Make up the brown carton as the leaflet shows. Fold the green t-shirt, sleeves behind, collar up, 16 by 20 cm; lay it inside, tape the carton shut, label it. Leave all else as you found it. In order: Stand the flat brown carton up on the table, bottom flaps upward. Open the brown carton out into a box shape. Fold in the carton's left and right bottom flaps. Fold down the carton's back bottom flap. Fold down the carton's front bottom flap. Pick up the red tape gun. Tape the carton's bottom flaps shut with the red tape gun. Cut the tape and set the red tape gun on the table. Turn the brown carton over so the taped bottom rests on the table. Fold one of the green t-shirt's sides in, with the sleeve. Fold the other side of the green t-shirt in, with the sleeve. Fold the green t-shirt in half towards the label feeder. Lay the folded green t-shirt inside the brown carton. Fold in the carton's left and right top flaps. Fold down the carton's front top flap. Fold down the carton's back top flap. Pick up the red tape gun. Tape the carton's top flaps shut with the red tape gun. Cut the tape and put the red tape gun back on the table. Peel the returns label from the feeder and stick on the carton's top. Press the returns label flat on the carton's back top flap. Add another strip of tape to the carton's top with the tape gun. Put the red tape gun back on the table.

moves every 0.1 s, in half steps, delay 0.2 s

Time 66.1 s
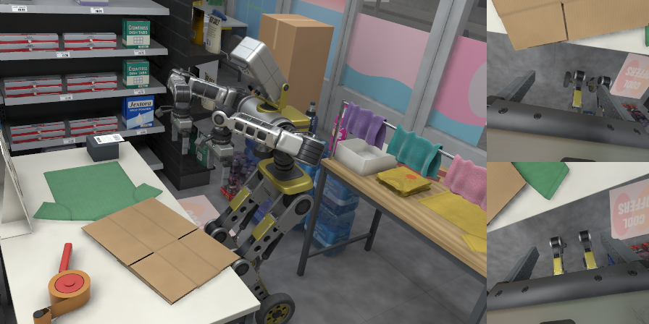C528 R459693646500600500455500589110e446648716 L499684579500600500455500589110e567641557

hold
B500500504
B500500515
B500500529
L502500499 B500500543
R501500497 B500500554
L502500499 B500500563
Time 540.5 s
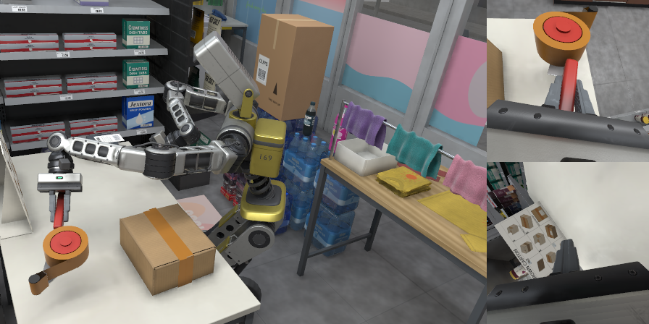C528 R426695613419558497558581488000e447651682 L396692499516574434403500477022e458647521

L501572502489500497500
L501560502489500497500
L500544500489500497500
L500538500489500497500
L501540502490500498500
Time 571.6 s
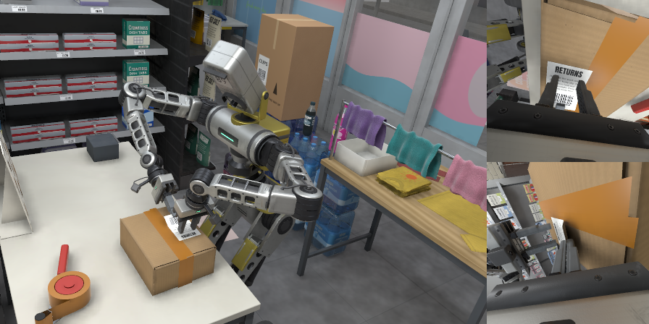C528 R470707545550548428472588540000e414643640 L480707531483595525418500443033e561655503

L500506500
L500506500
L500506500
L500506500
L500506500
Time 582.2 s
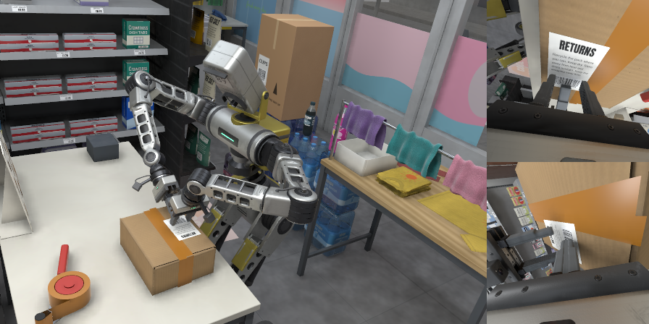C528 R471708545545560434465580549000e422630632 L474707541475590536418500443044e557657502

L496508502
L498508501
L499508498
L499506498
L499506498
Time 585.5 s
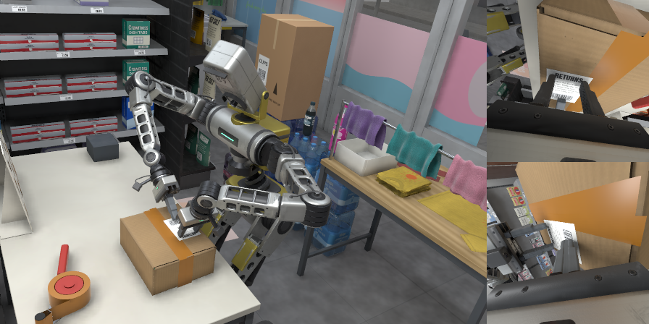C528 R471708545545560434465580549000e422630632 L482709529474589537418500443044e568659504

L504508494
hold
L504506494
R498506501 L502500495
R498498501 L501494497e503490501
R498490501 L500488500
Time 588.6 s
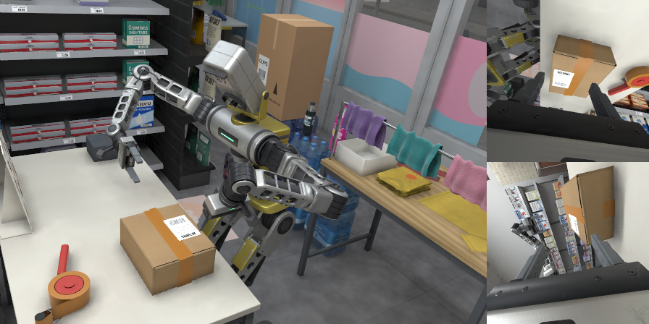C528 R432690582555524420486597520080e415640687 L501678501474590536418499443080e578654507

R500496500 L500496500e500492500
R500482500e500480500 L500482500e500478500
R500466500e500466500 L500466500e500464500
R500456500e500458500 L500458500e500456500
R500456500e500456500 L500456500e500454500
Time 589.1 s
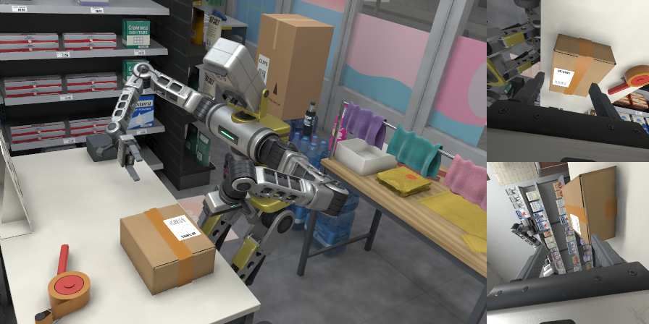C528 R432686582555524420486597520080e415636687 L501674501474590536418500443080e578649507

R500464500e500462500 L500464500e500460500
R500480500e499476498 L500478500e500476500
hold
R500500500
hold
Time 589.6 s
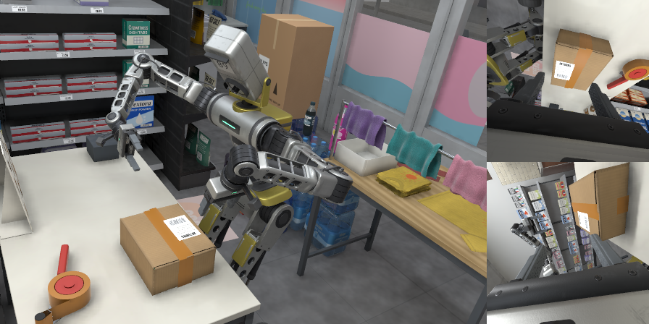C528 R432679582555525420486597520080e415628687 L501666501475590536418500443080e578641507

hold
hold
L487522514492498502484
L473546527483498502468
L469554532480496501500
L469554532481496503484
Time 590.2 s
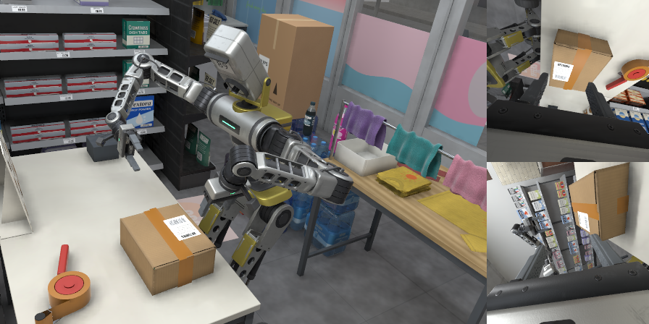C528 R433678582555524420486597520080e415628687 L498671504474592530418495442048e579642507

L469554532481496503500
L469552532481496503484
L469550532481496503500
L471552531481496503484
L471552531481496503500
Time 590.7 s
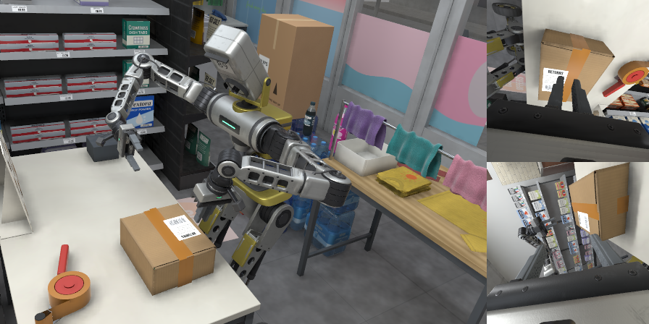C528 R432678582555524420486597520080e415628687 L489686513471595512421483441016e577644507

L473548530483496502500
L482528518490498503500
L494508505496500502500
hold
hold
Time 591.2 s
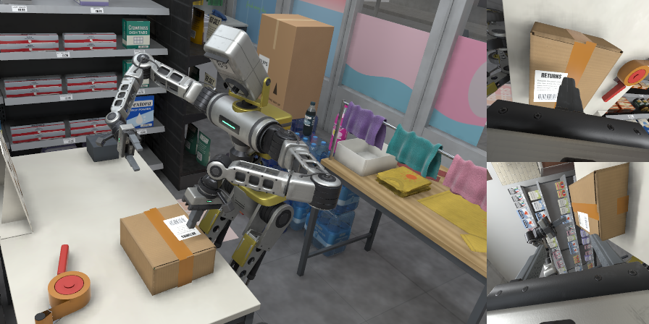C528 R433678582555524420486597520080e415628687 L484695519469595499423474442000e572645505

hold
R500498500
R501496497499502498500
R501492493497502495500
R500488491498502492500
R499484489497504490500
R500480487495506487500e498502496
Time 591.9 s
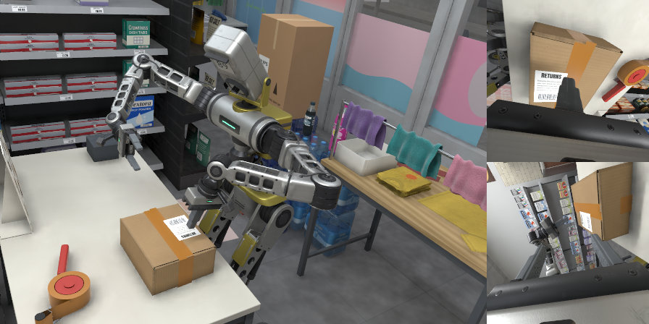C528 R433677581555522419490598519080e414629687 L484695519469595500423475442000e572645505

R498478483494508485500e498500496
R497474481494508483500e497502495
R496470479494508479500e496504493
R494466476493510477500e496506493
R492464475492512475500e496506493 Le500492500
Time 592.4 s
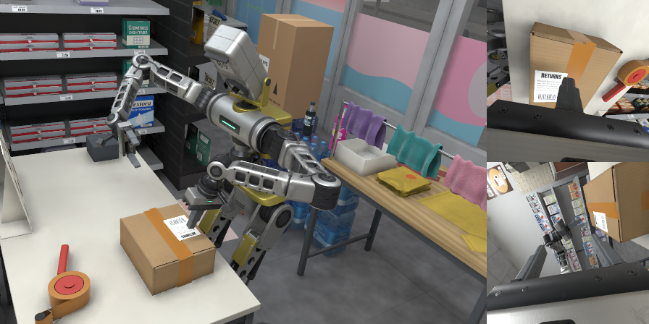C528 R432670576552509415506599514080e414629685 L484695519469595500423475442000e572645505

R490462476491512473500e495508491
R485460474492512471500e495508489
R480460474492514468500e495510489
R477460473492516466500e495510489
R474460475492516463500e495512489
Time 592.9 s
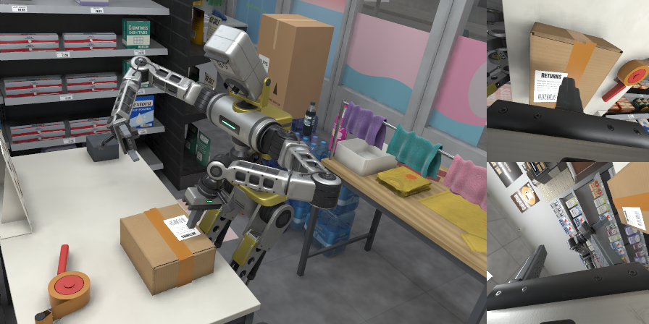C528 R428659569541490409534594505080e413631683 L484695519469595500423475442000e572644505

R469462475492516462500e495512489
R463466476492518459500e495514489
R459470476493518456500e495514489
R457476477495518455500e495512489
R453482479494520454500
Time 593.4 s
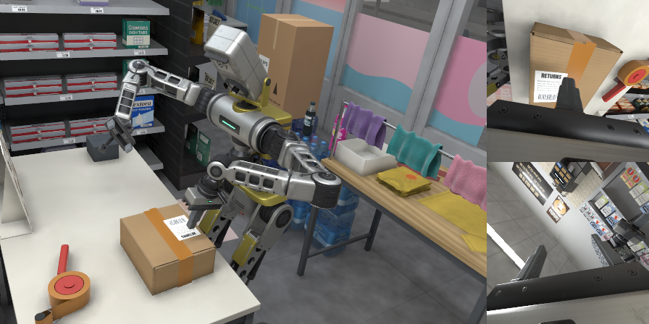C528 R420649562519472406566574491080e411634679 L484695519469595500423475442000e572644505

R452488482495520451500
R451498483499520449500
R450506485500518448500
R451514487500518448500e495520487
R453522488501518445500e495522487
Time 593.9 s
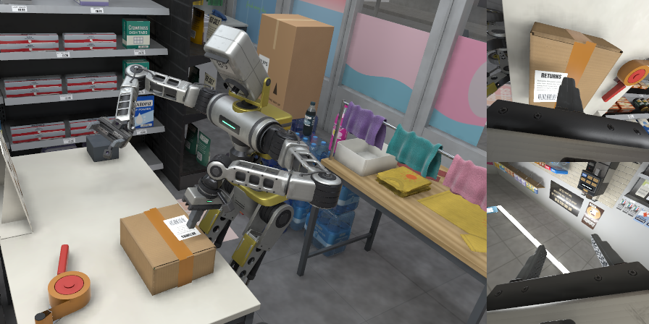C528 R406647557487469406590536476080e410638676 L484695519469595500423475442000e572644505

R459532490503518445500e495520491
R463538490506516445500e496520488
R469542491508514446500e498514487
R476544492508512446500e498514492
R484544490509510448500e498514487
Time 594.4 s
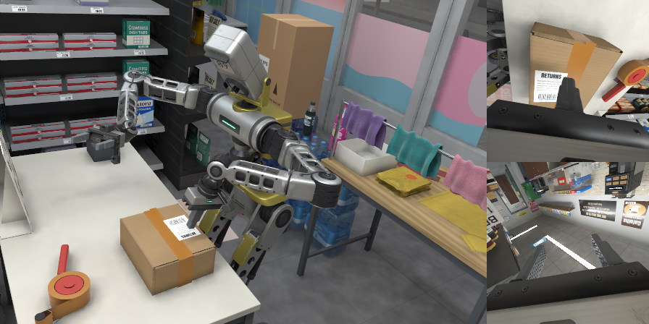C528 R395656554461487409592490462080e409644673 L484695519469595500423475442000e572644505

R489542492510508450500e498510492
R497536490509504452500e498508496
R503530489507500452500e499508494
R506522490504500451500e500506496 Le500498500
R507516492501500450500e500506496 Le500504500
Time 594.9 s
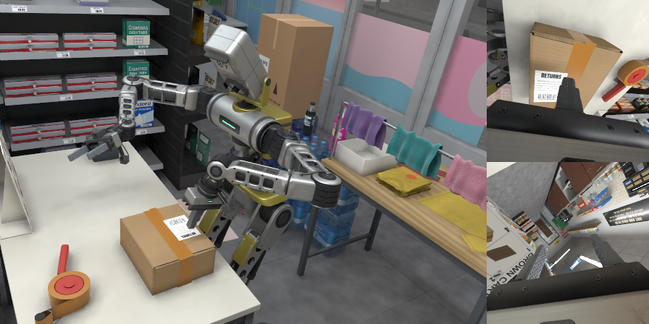C528 R394666551457515411576453455080e408647670 L484695519469595500423475442000e572644505

R508514494499502446500e499506498 Le500506500
R505512497498506443500e497508499
R504514500496508439500e499510498
R503518501494512436500e499508498
R501524506494518431500e500508500
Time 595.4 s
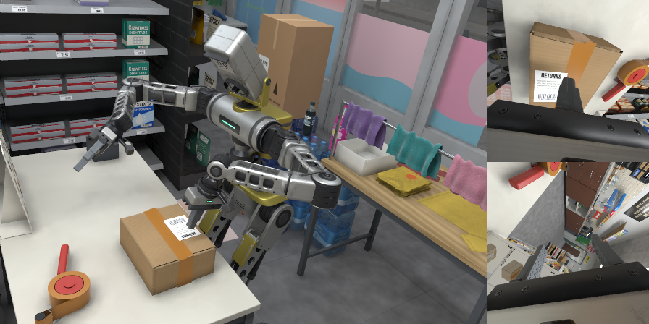C528 R395670549467535412540421454080e408649670 L484695519469595500423475442000e572644505

R502526508497520429500e500512500
R504530512499522428500e501518502
R506532512499524428500
R509532513499524428500
R514530513503524431500
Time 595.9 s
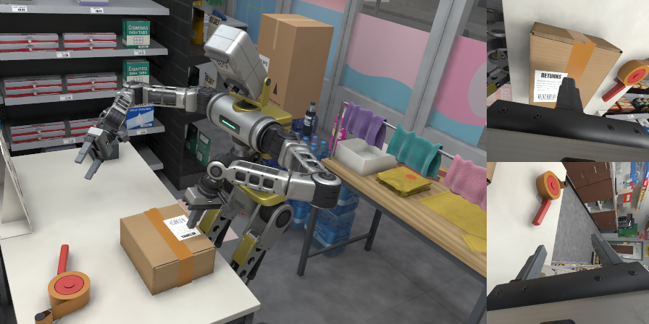C528 R396678552479551417472415455080e408653670 L484695519469595500423475442000e572644505

R516526514503522436500
R518522513504520437500
R517518511504520442500
R519512511505518448500
R519510511505514453500
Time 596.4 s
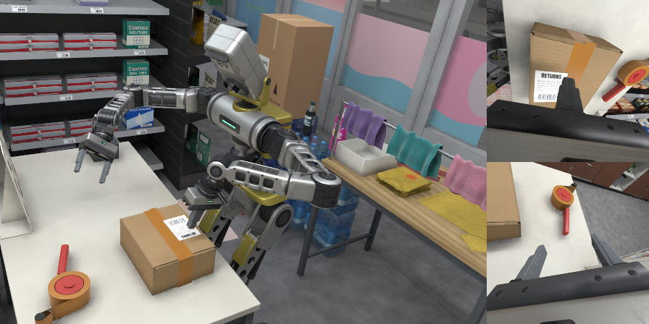C528 R400684555497561421420451465080e409656671 L484695519469595500423475442000e572644505

R517506507503512458500
R517506507503510462500
R514502506504508469500
R512500505502508474500
R511500503502506479500
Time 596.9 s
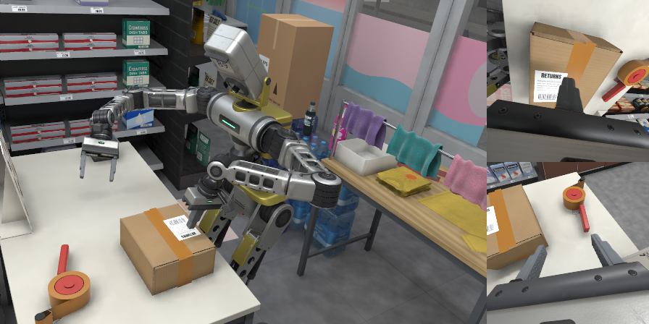C528 R405686558513563423404487474080e409658671 L484695519469595500423475442000e572644505

R508500503502504486500
R504500500500502491500
hold
R500500500
R500500500500500500500
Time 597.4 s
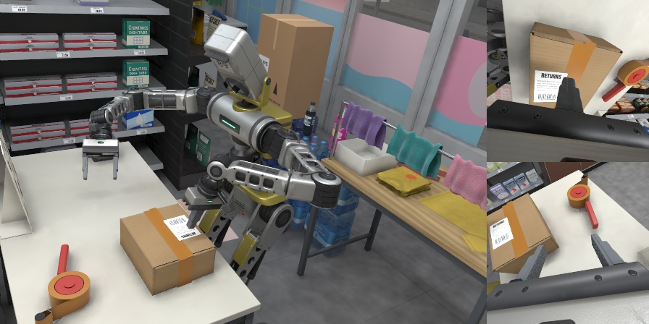C528 R407686558518561423403500477080e409659671 L484695519469595500423475442000e572644505

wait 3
R499500503 L498500501 B500500501
B500500503
R499500503 L498500501 B500500504
R497500504500502500500 L496500500 B500500505
R496500506 L492500502500502500500 B500500506
R496500509500502500500 L493500504 B500500508
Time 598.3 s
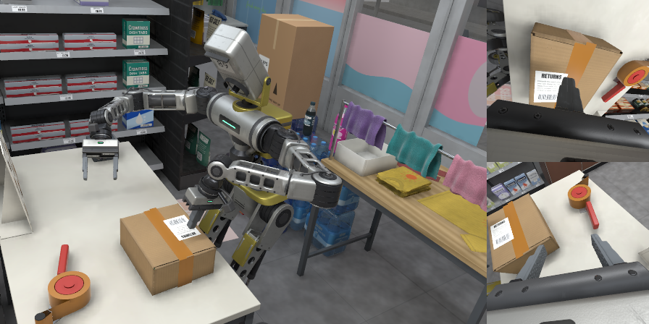C528 R407686558518561423403500476080e409659671 L484695518469595499423475441000e572644505

R495498512500502500500 L491500505500502500500 B500500509
R493500513500504500500 L488500504500504500500 B500500510
R489500514 L487500505500504500500 B500500512
R490500516500504500500 L485500506500504500500 B500500513
R489500519500504500500 L483500506500504500500 B500500514
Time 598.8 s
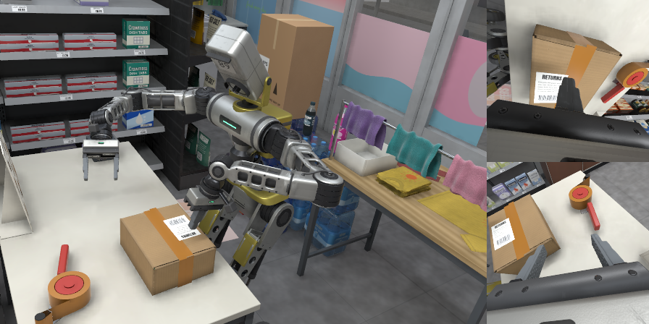C528 R408686557519561423403500476080e407659670 L485695518469595499424475441000e574644506

R489502522500504500500 L480500508500506500500 B500500515
R487502523500506500500 L478500509500506500500 B500500516
R486500525500506500500 L478500509500506500500 B500500517
R485498528502506499500 L476500510500506500500 B500500518
R483500529502506499500 L474500511500506500500 B500500519
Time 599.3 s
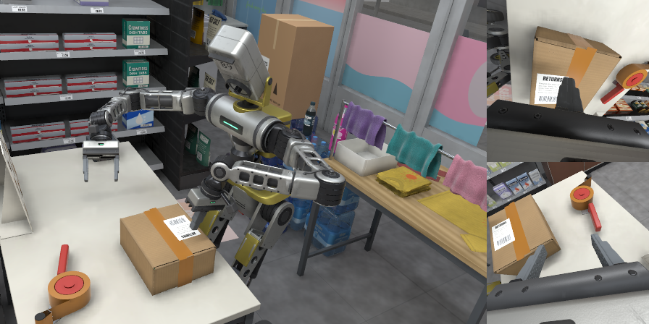C528 R409686555520561423403500475080e406659669 L486695518469595499424475440000e575643507

R482500530500508500500 L474500511500506500500 B500500520
R482500530498508501500 L471500510500508500500 B500500520
R481500532500508500500 L470500511500508500500 B500500521
R482500534500508500500 L469500514500508500500 B500500522
R480500535500508500500 L468500512500508500500 B500500522
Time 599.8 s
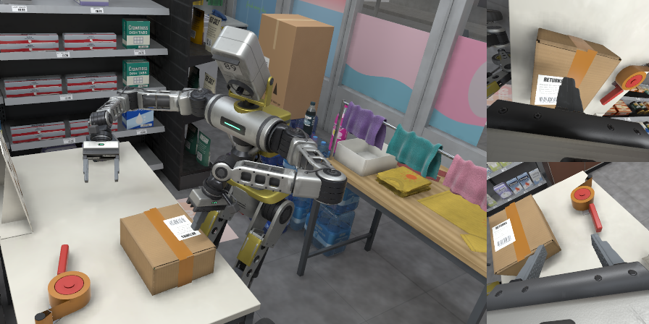C528 R409686555520561424403500474080e404658668 L487695517470595499425475439000e576643509

R480500535500508500500 L468500512500508500500 B500500523
R478500536500508500500 L466500513501510502500 B500500524
R479500538500508500500 L466500513501510502500 B500500524
R477500539500510500500 L464500514498510501500 B500500524
R475500540500510500500 L463500515498510501500e462490497 B500500524
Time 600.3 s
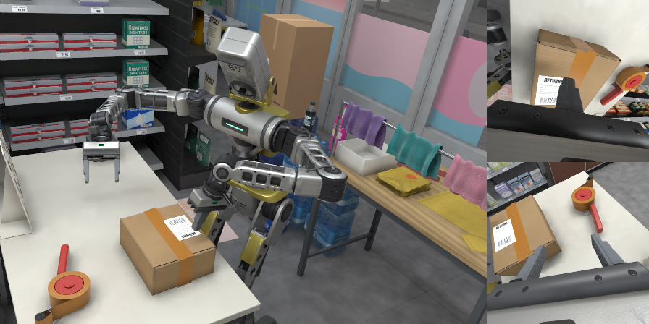C528 R410686554521561424404500473080e402656668 L488695517469595499425475439000e577643512

R475500540500510500500 L463500515500508500500 B500500524
R478500540502510499500 L464498514500508500500 B500500524
R476500541500510500500 L464498514500510500500 B500500524
R475500540500508500500 L464500514500510500500 B500500524
R475500540500508500500 L463500515500510500500 B500500524
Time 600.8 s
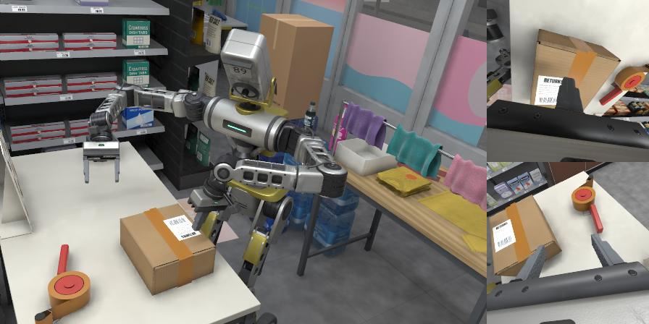C528 R410686554521562424403500474080e402653668 L488695517469595498425475439000e577641515

R477500539500510500500 L463500515500510500500 B500500524
R477500539500510500500 L464500514500510500500 B500500524
R477500539500510500500 L464500514500510500500 B500500523
R477502539500508500500 L464500514500508500500 B500500522
R477502539500508500500 L464500514500508500500 B500500522
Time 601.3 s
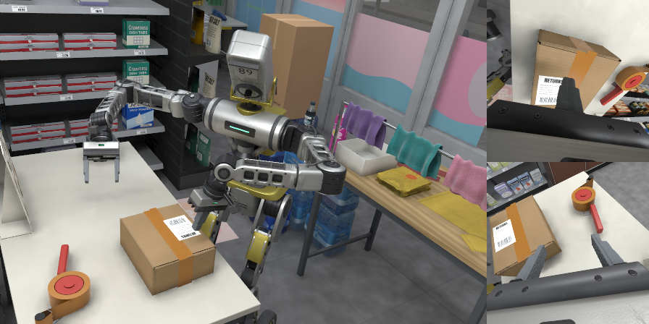C528 R410686554521561424404500473080e402649668 L488695517470595498425475439000e577642519

R479500538500510500500 L464500514500510500500 B500500522
R478500536500510500500 L466500513501510502500 B500500521
R478500536502508499500e516490532 L468500512501508502500 B500500520
R480500535500508500500e518494536 L468500512498508501500 B500500519
R482500534500508500500 L469500514498508501500 B500500518
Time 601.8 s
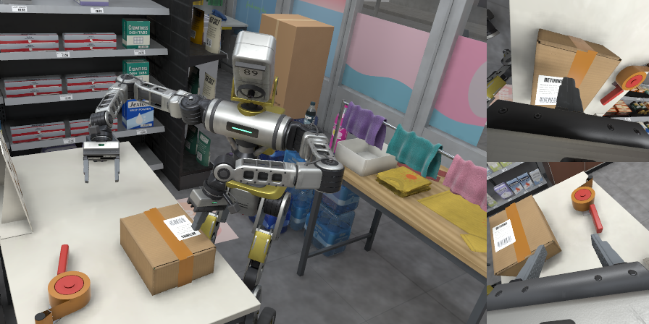C528 R409686554520562424403500474080e403644668 L488695517469595499425475439000e576642523

R481500532500508500500 L471500513500508500500 B500500518
R482500530500506500500 L471500510500508500500 B500500517
R483500529500506500500 L473500509500506500500 B500500515
R485500528500506500500 L476500510500506500500 B500500514
R484500526500506500500 L476500510500506500500 B500500513
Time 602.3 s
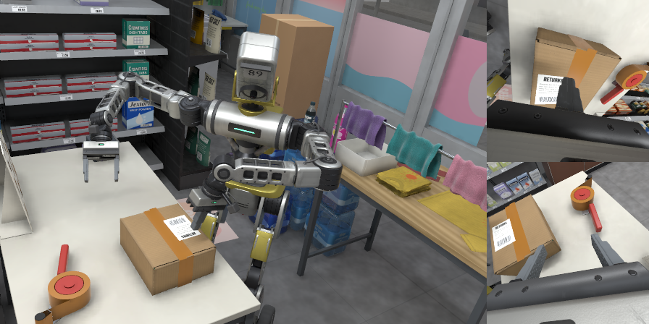C528 R409686555520561424403500474080e405642668 L487695517469595499424475440000e575643526

R485500523500506500500 L478500509500506500500 B500500512
R487500523500506500500 L481500507500506500500 B500500511
R489500519500506500500 L483500506 B500500510
R491500518 L483500506500504500500 B500500509
R490500516500504500500 L485500506500504500500 B500500507
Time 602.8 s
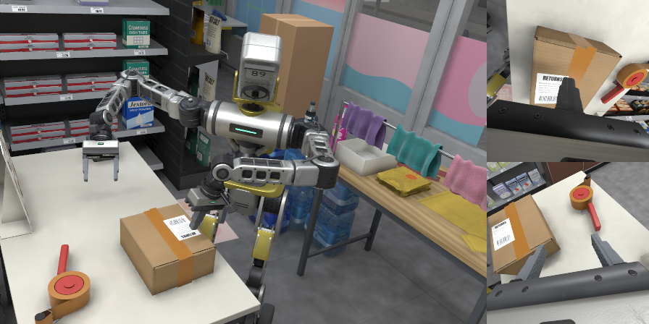C528 R408686556519561423403500475080e407640669 L486695518469595499424475440000e574643528

R489500514 L487500505500504500500 B500500505
R493500513502502499500 L488500504 B500500504
R494500510502502499500 L491500505500502500500 B500500503
R495500507500502500500 L493500504 B500500502
R496502506 L495500503500502500500
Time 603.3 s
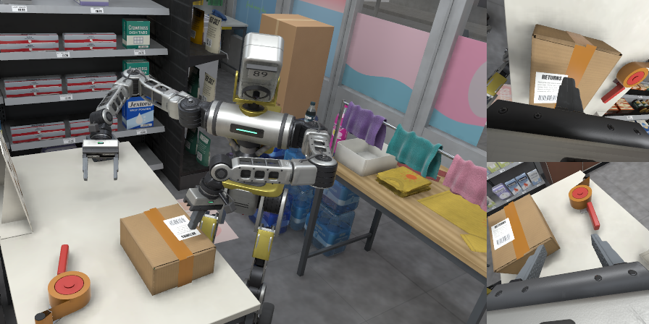C528 R407686557519562424403500476080e409640670 L484695518469595499423475441000e573643529

R498500505500502500500 L496500502
R497500504 L496500502
hold
hold
hold
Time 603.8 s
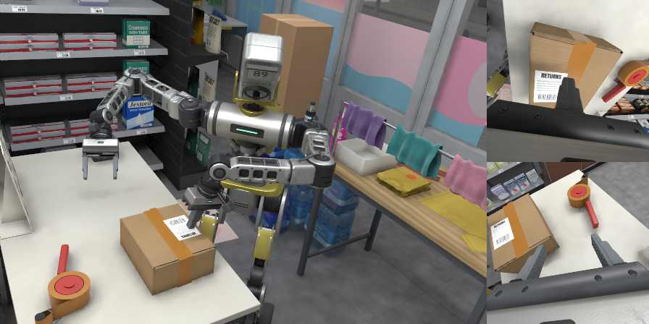C528 R407686559518562423403500477080e410639671 L484695519469595499423475442000e572643530

R493508465500500500496
R486516433500500500491
R483522419
R482520421500502500496
R483520423
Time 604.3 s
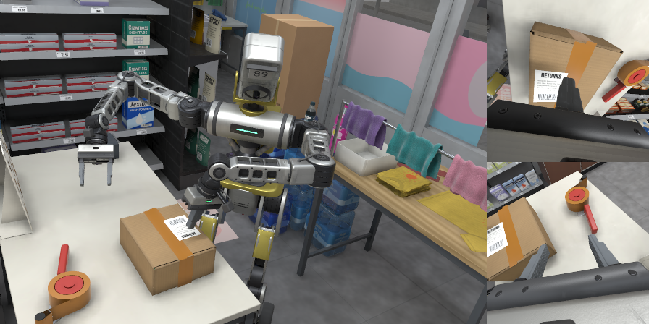C528 R404689547518562423403501477071e403642659 L483695519469595499423475442000e572643530

R482520421500500500495
R482520421
R483520423
R485528436
R488536450499502503495
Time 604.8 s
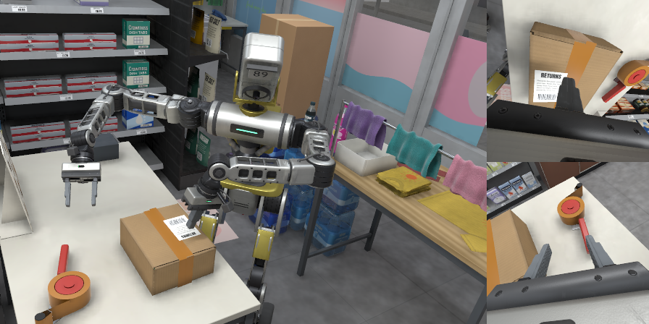C528 R400695525518562424403501477062e396650638 L483695519469595499423475442000e572643530

R489538456
R490538454
R490540454
R490540454500500500495
R490538454
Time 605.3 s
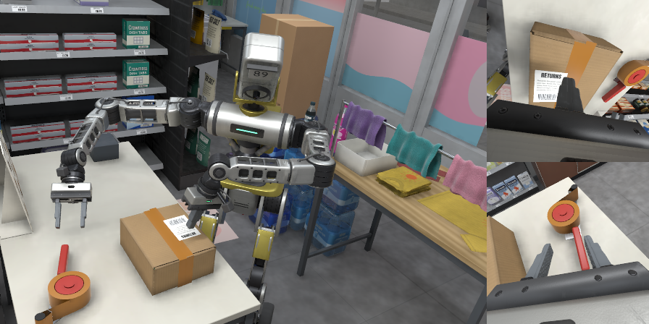C528 R397705511517562423403500478057e396657624 L483695519469595499423475442000e572643530

R490536458
R494522476
R498506492
hold
R500500500
